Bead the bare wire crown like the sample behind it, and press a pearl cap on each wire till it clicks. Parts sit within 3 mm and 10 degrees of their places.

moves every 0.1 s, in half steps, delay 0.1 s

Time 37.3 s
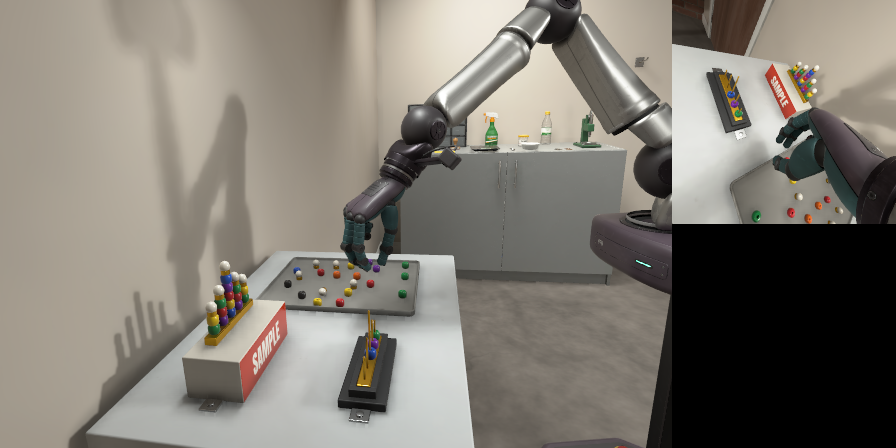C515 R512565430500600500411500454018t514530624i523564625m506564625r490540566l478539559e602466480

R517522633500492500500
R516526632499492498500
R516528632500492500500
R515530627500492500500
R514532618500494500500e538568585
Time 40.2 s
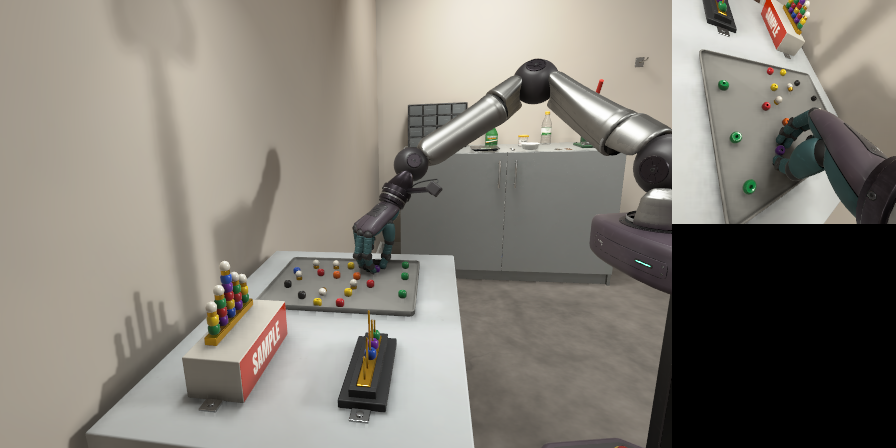C515 R518587481500600500416500445018t514530624i523564625m506564625r490540566l478539559e614494520

hold
Rt500504500i500496500m500495500
Rt500504500i500496500m500495500
Rt500499500i500496500m500499500
Rt500501500i500499500m500499500
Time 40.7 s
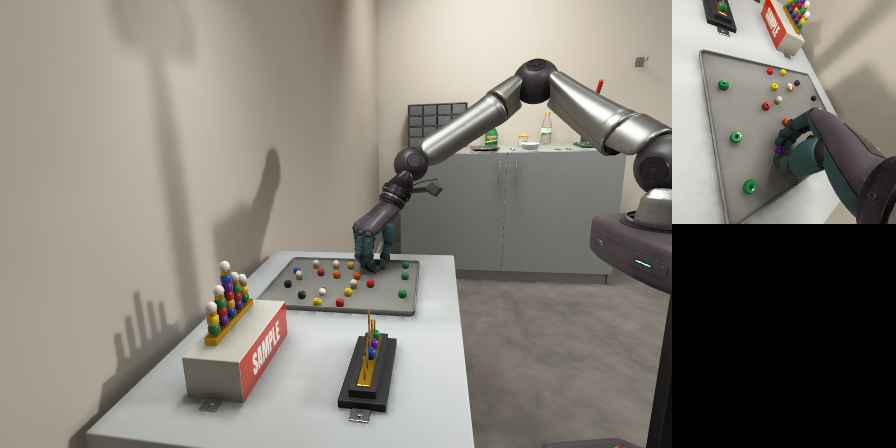C515 R518587481500600500416500445010t515533625i524559625m506558626r490540566l478539559e614494520

Rt500506498i500499499m500497498r500500499
Rt501512497i499498499m500495498r500500497l501501498
R501496497t501509497m500496498
R499482484i499497499r500500497l501501497
R498466466500502500500t500508498i499495499m499495498r500500497
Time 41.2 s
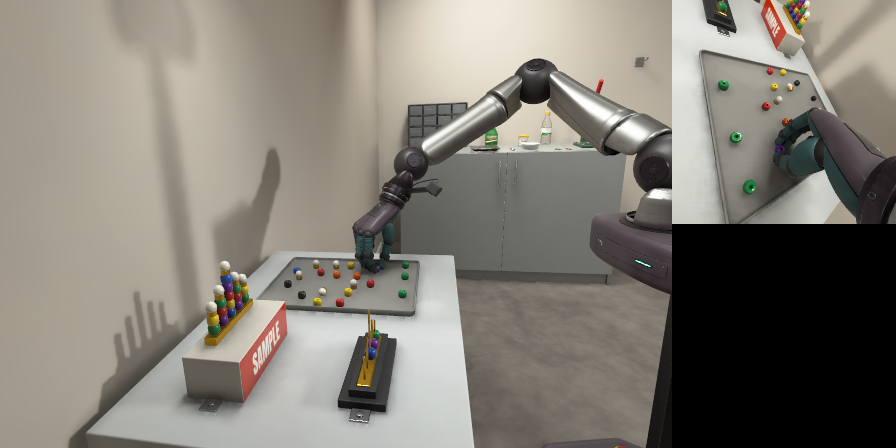C515 R518586481500600500416500445008t516535624i523559625m507558625r490540563l479540557e614493519

R494448438500504500500i499495498r500500497l500500498
R491438414500506500500r500500497l500500498
R490434393500506500500t499509497r500500497l500500498
R489434384500506500500
R489438380500506500500i500496499r500501497l500501498
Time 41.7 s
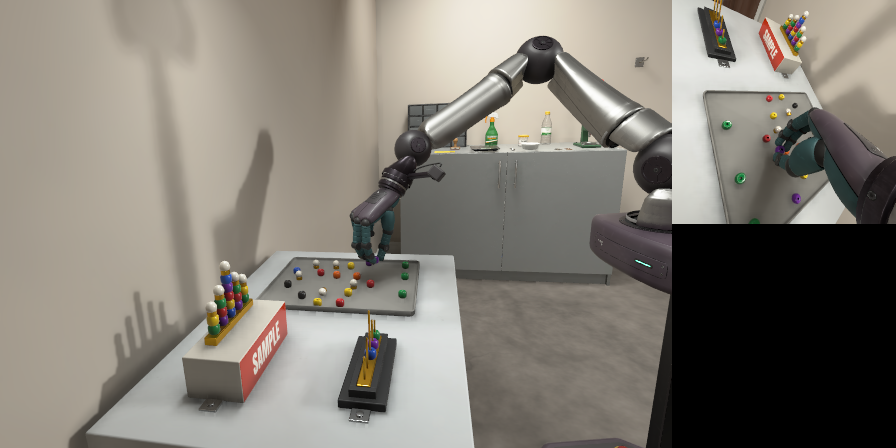C515 R516575465500600500415500448007t516535624i523558625m506557625r490540559l479540554e611483510

R489440380500506500500e474440413
R488444378500506500500l500501498e476446409
R488446378500508500500r499501499e477452406
R487450376501508502500l500501499
R488454374501508502500t499509497r500502499
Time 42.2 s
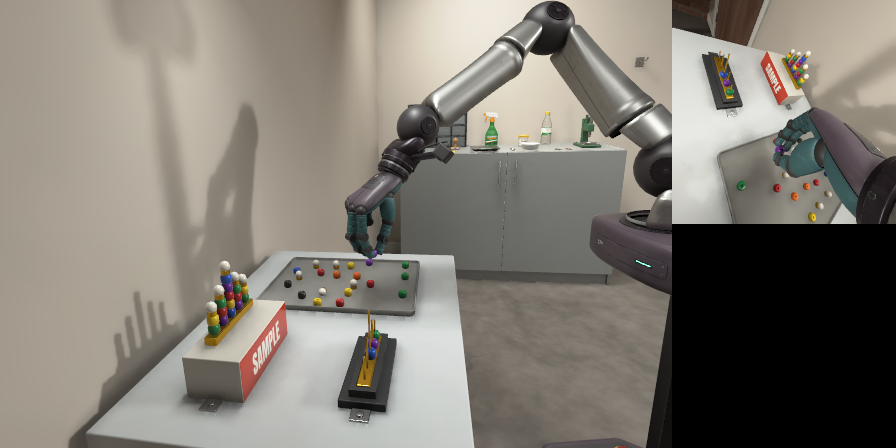C515 R513562436500600500412500453007t516536624i524558625m506557625r490542557l478542552e605468486

R486458372499506503500
R488464371498506501500
R488470371500508500500i499495498m500494497
R488478371500508500500t499510497
R487490369500508500500e466504408
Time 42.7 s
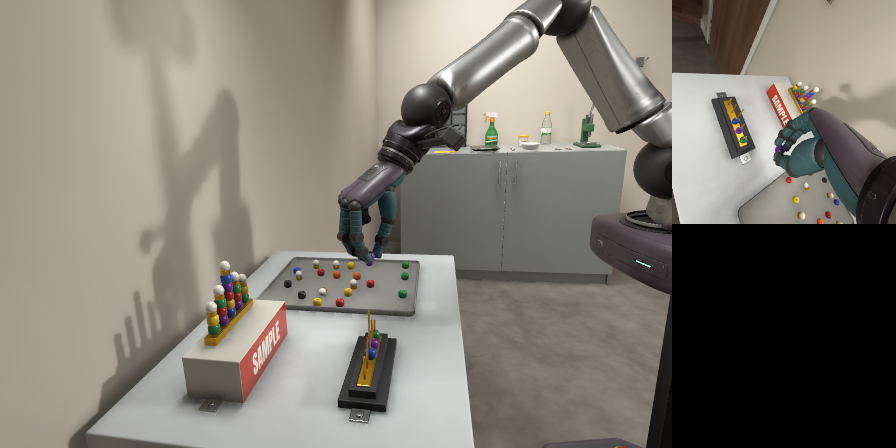C515 R510555408500600500409500458007t515536624i524557625m506557625r490543556l478542551e600463464

R486504372500506500500e462516413
R488526385500506500500e460522417
R492544404499506503500e462526420
R496558432e467528436
R498562459e473526449
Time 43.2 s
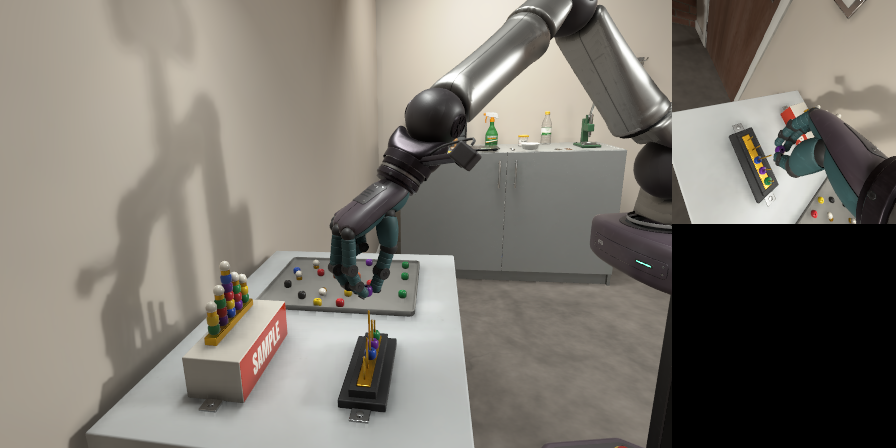C515 R507560385500600500408500462007t515536624i524557625m506557625r490543556l478542551e593466450

R500554481
R501540494500500500500
R502522499
hold
hold
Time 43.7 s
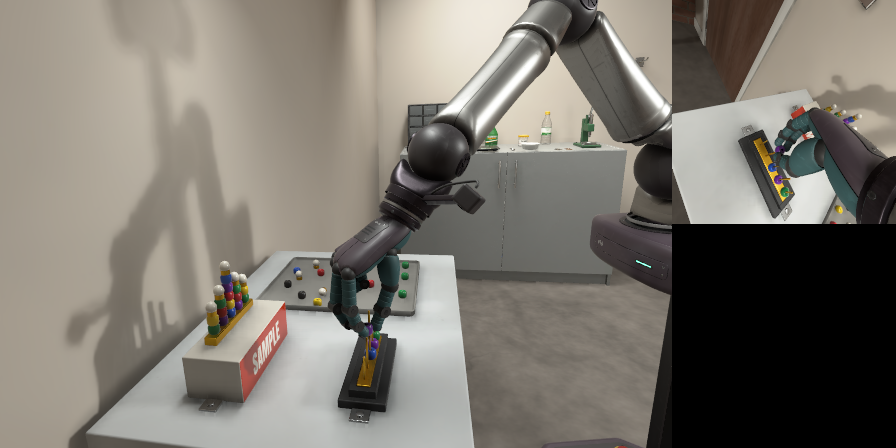C515 R507570381500600500407500462007t515536624i524557625m506557625r490543556l478542551e589470442

hold
hold
hold
R502498503
R501498506
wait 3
Rt498511496
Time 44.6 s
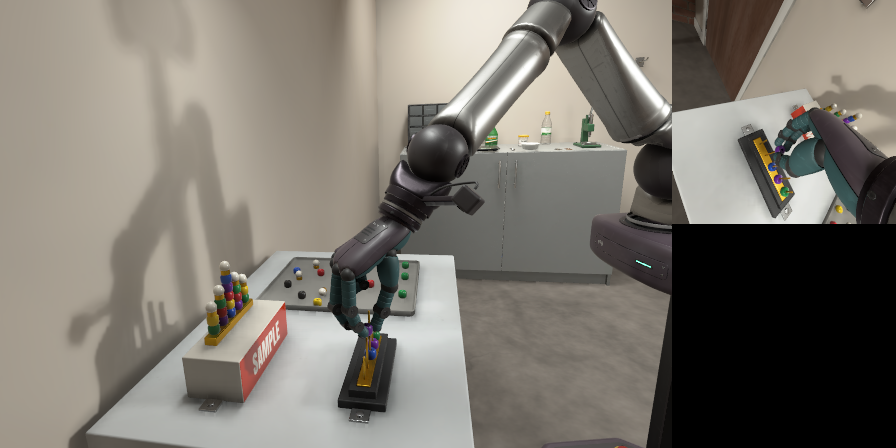C515 R507570382500600500407500462007t515536624i524557625m506557625r490543556l478542551e589470442

R504502502
R504506502
R504510502
R503510501
R501508502
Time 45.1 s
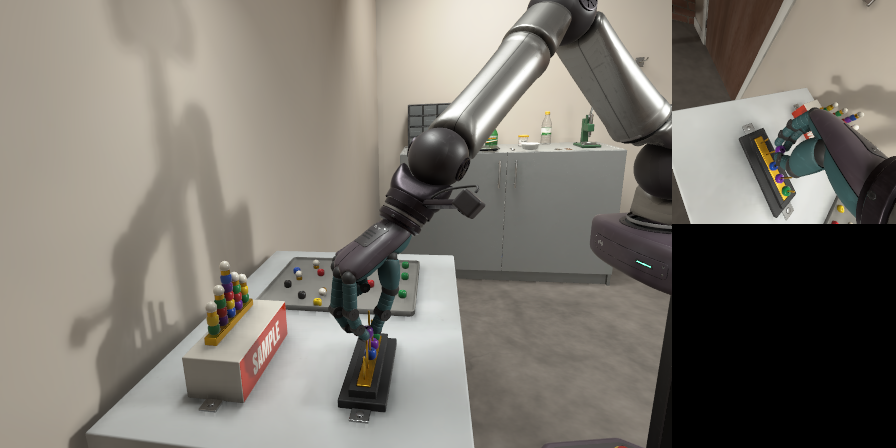C515 R507571382500600500407500462007t514536624i524557625m506558625r490543556l478542551e589470442

R501508502
hold
hold
hold
hold
R503512501
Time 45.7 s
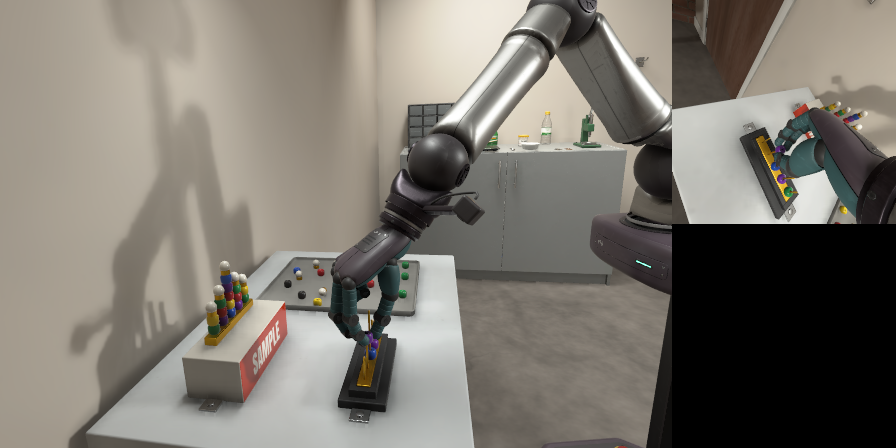C515 R507573382500600500407500462007t514536624i524557625m506558625r490543556l478542551e589471441

R503528501
R504542502t500510497
R502542503
R502536503
R501526502
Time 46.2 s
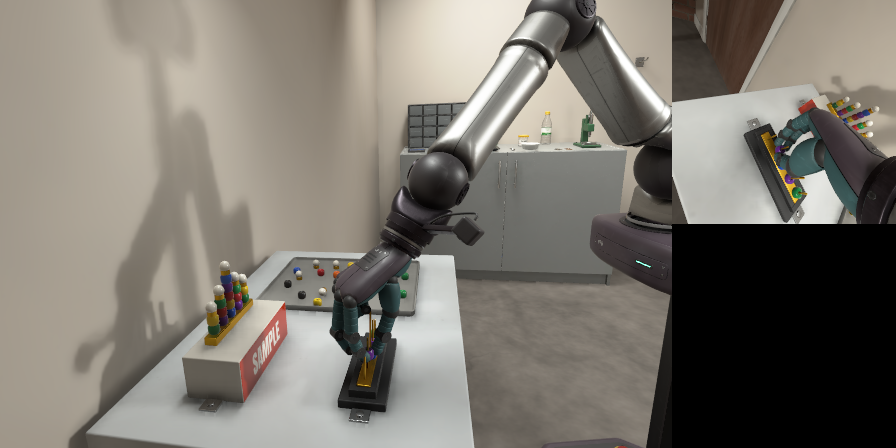C515 R507579382500600500407500462007t514536624i524557625m506558625r490543556l478542551e587473438

hold
R501506502
hold
hold
hold
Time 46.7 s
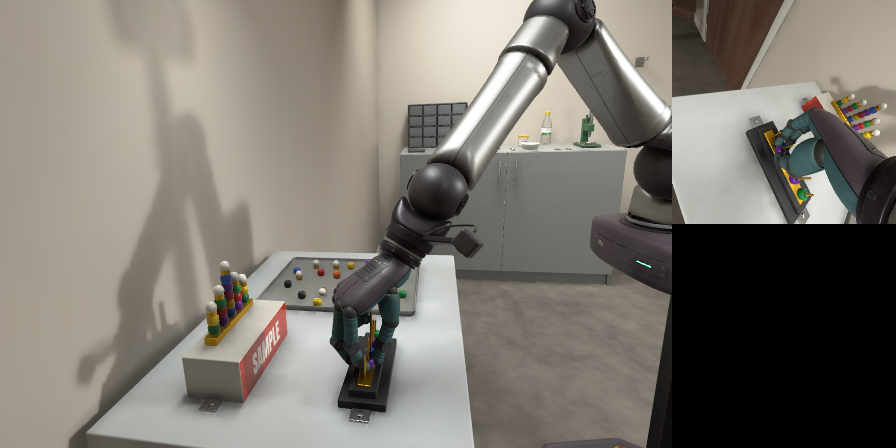C515 R507582382500600500407500462007t515536624i524557625m506558625r490543556l478542551e586474436

Rt500508497i499497499m500495498
Rt500503499i500499499m500498499
Rt500499500i500501500m500501500
Rt500497500i500503500m500503500
Rt500496500i500504500m500504500
hold
Rt500499500
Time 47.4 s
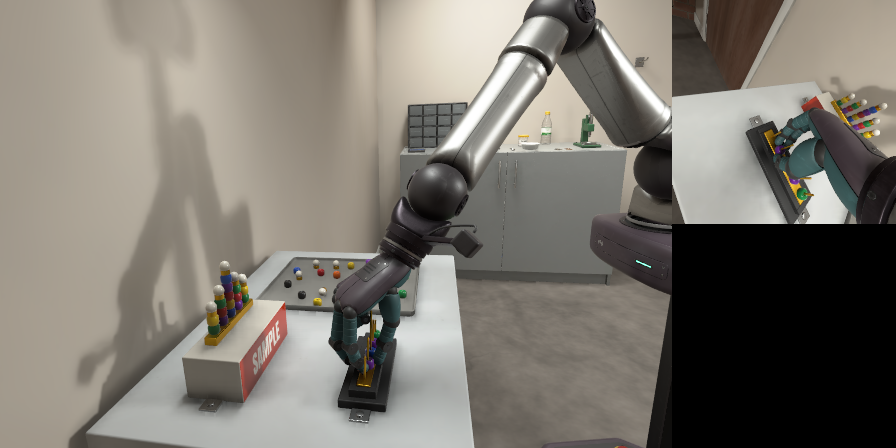C515 R507582382500600500407500462014t515532624i524560624m506561625r490543556l478542551e586474436

hold
R501492502i500501501
R502474503
R502448503m500501500r500499501l500500501
R503420505t500499500r500497503l501498503
R506406510500498500500i500501500m500501500r500498506l501497504
